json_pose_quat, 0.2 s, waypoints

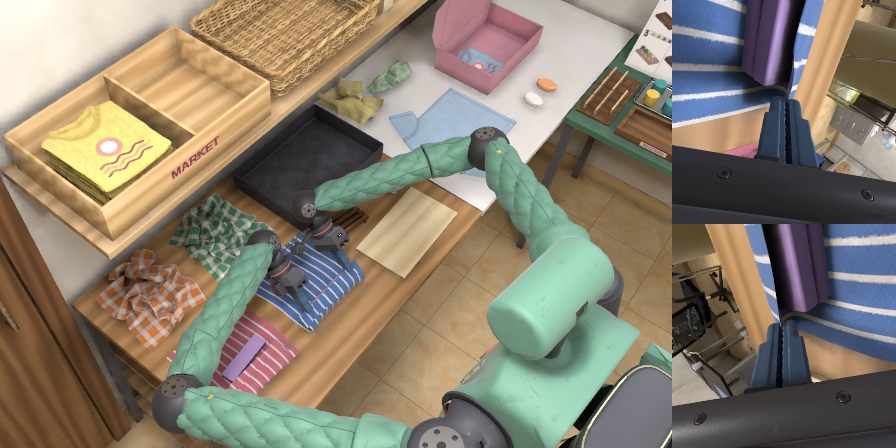R 648 -156 855, -70 -4 -71, 71 4 -70, 2. L 637 16 855, -70 -5 -71, -71 -5 70, 2. Base. Camera -25 700 2474, 39 -46 -80, -73 -68 4
{"right": {"position": [0.648, -0.156, 0.855], "rotation": [0.260, -0.634, -0.673, 0.277], "gripper": 0.002}, "left": {"position": [0.637, 0.016, 0.855], "rotation": [0.277, 0.677, -0.630, -0.261], "gripper": 0.002}, "base": [0.000, 0.000, 0.000]}

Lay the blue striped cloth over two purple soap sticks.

{"right": {"rotation": [0.260, -0.634, -0.673, 0.278], "gripper": 0.000}, "left": {"position": [0.638, 0.016, 0.855], "gripper": 0.000}}
